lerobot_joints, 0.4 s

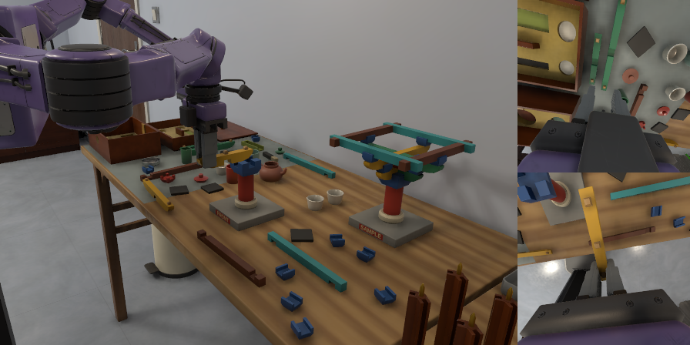R joints 86 58 93 118 -56 -110 -100, 439 -200 1006, 0 0 -100, 28 -96 0, 15. L joints 127 51 18 86 -41 -64 44, 521 442 924, 0 0 -100, 30 -96 0, 32. Torso joints 806. Base. Camera 269 -1027 1304, 30 88 -36, 95 -32 0
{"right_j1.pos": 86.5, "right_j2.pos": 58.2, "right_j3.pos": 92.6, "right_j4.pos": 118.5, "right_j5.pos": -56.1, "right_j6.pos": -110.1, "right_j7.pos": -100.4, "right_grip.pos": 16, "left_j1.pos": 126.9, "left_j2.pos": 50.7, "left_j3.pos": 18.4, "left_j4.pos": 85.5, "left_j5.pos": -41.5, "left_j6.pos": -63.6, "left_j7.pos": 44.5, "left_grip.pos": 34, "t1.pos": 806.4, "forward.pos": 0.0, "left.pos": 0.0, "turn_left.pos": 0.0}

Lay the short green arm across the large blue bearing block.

{"right_j1.pos": 86.5, "right_j2.pos": 58.2, "right_j3.pos": 92.7, "right_j4.pos": 118.6, "right_j5.pos": -56.1, "right_j6.pos": -110.1, "right_j7.pos": -100.3, "right_grip.pos": 8, "left_j1.pos": 107.5, "left_j2.pos": 44.3, "left_j3.pos": 28.0, "left_j4.pos": 58.5, "left_j5.pos": -29.4, "left_j6.pos": -68.5, "left_j7.pos": 31.0, "left_grip.pos": 34, "t1.pos": 806.3, "forward.pos": 0.1, "left.pos": 0.0, "turn_left.pos": 0.0}
